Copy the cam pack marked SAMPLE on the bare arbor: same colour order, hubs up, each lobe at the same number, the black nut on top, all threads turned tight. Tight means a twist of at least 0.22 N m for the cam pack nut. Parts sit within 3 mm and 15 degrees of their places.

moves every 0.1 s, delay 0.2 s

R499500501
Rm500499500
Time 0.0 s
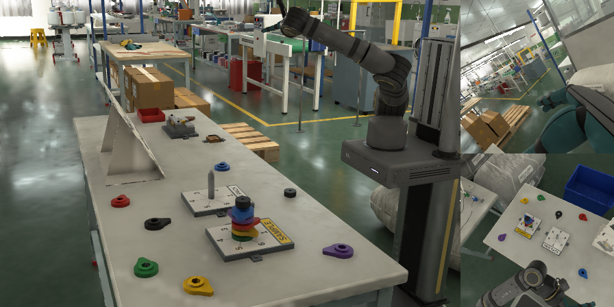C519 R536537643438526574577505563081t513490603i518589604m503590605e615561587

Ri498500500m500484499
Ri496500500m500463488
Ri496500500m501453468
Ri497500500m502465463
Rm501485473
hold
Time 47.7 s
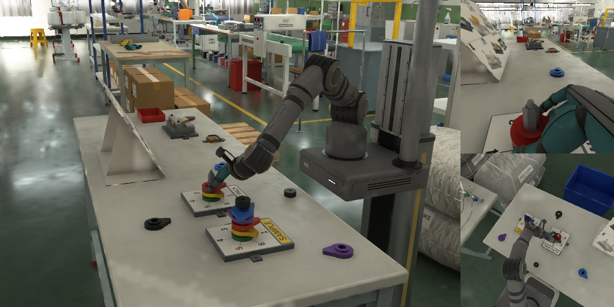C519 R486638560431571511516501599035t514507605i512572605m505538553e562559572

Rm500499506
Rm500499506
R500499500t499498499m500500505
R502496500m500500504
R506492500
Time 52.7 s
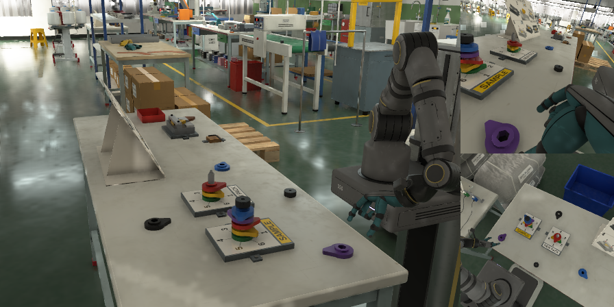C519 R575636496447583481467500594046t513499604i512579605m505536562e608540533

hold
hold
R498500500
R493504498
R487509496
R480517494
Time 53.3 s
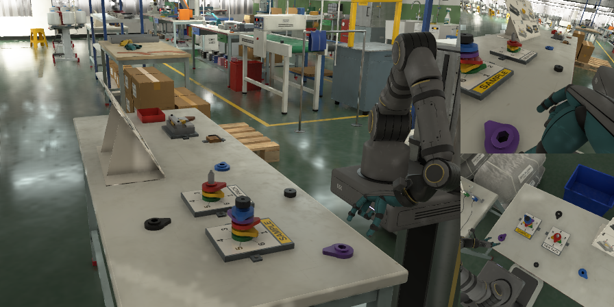C519 R575636496447583481467500594046t513499604i512579605m505536562e608541532

R477523493
R479526494
R484525495500500500500
R489522497
R493518499
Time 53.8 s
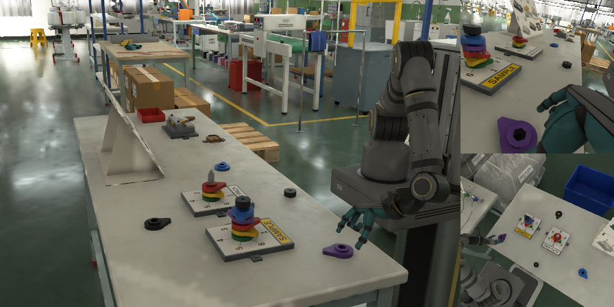C519 R567644493447583482467500594046t513499604i512579605m505536562e605546526

R496513500
R498509500
hold
hold
hold
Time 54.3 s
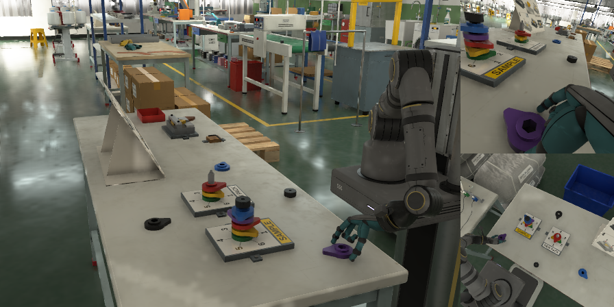C519 R566650492447583482467500594046t513499604i512579605m505536562e604549523

Rt499504500i500496500
R499500501t499506500i500494500
Ri500494500
Rt499505500i500493500
Rt499505500i500493500
Rt499505500i500493500
R500500500t499505500i500494500
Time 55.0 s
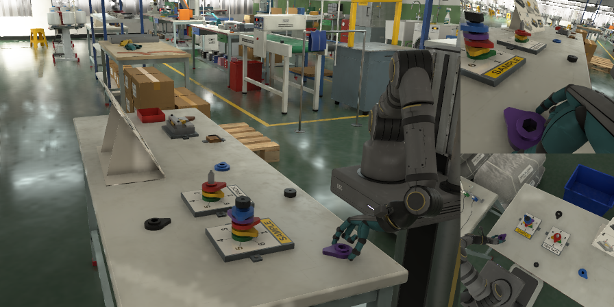C519 R566650493447583482467500594037t514504604i513572605m505536562e604549523

Rt499505500i500494500
Rt499501500i500499500
Rt499505500i500495500m500500499
Rt499508500i500491500m500500497
hold
R499500501t499509500i500490499m500500497
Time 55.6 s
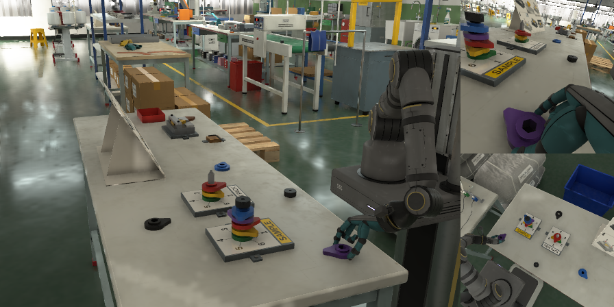C519 R566650492447583482467500594033t514507604i513568605m505536561e604549523

Rm500500497
R499498501
R500493501
R499485501500501499500i501492499m500500497
R499476501
R491468507500504500500
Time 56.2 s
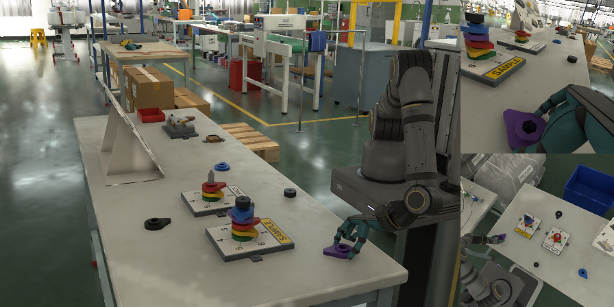C519 R566648492447583482467500594032t513507605i512567605m505536556e604548524

R480462516500508500500t501510499m500501498
R467461527500512500500
R458464535500514500500
R453469539500513500500
R451474542500513500500
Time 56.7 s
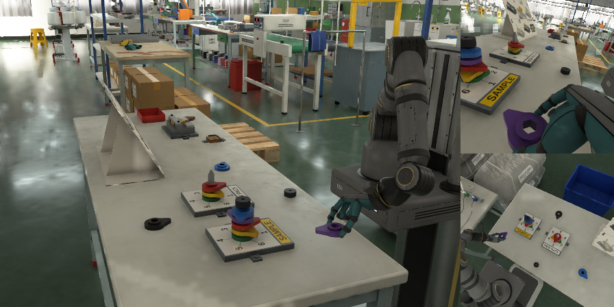C519 R558635499446583487477500597032t513508604i513568605m505537553e602541533

R450477543500512500500
R449479544500512500500
R449481543500512500500
R448482544501512501500
R448483544501512501500t501508500
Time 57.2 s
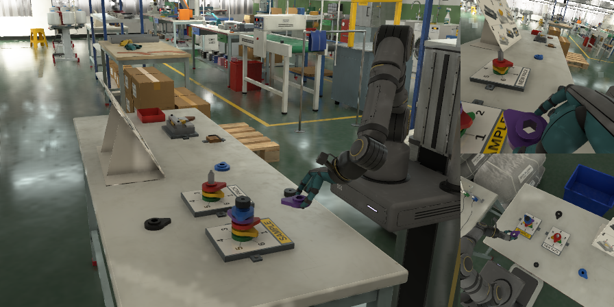C519 R536625517445583497496501600032t513508604i513568605m505537553e597536543

R448484544500512501500
R448485544500512500500e486502505
R447486544500512500500e484504502
R447487545500512500500
R447488545500512501500
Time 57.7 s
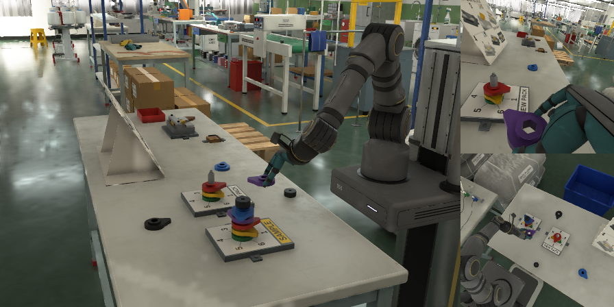C519 R518619533445583506511500599033t513507604i513568605m505537553e591536546

R447490545500512501500
R447493544500512501500
R450496543500513500500
R454500539500513500500
R462505532500512500500
